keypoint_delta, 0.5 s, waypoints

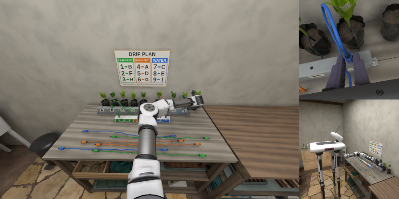R 307 524 676, 1 71 70, 100 0 -2, 15. Base. Head 0 34. Camera 1434, 0 56 83, 100 0 0

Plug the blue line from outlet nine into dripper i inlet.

R502515506515501499485501499 B500499499 E505505
